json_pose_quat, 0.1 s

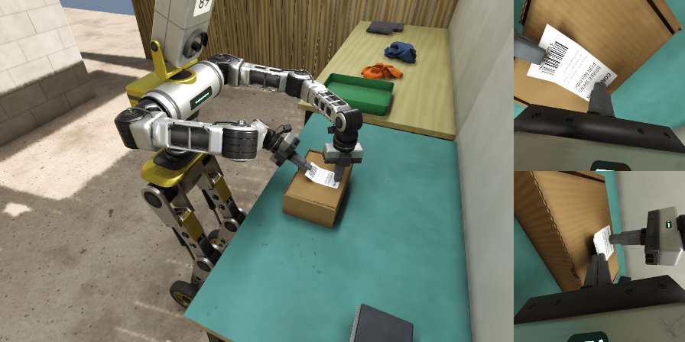R 459 61 107, 88 0 -47, 47 0 88, 0. L 562 62 98, 2 -3 -100, 91 42 0, 0. Base. Camera 640 -700 745, -33 69 -65, 90 43 -1
{"right": {"position": [0.459, 0.061, 0.107], "rotation": [0.366, 0.606, 0.606, 0.362], "gripper": 0.000}, "left": {"position": [0.562, 0.062, 0.098], "rotation": [0.017, 0.536, 0.844, -0.009], "gripper": 0.000}, "base": [0.000, 0.000, 0.000]}

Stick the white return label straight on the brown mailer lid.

{"right": {"position": [0.459, 0.061, 0.106], "rotation": [0.365, 0.606, 0.607, 0.362], "gripper": 0.010}, "left": {"position": [0.562, 0.062, 0.095], "rotation": [0.016, 0.537, 0.844, -0.009]}}
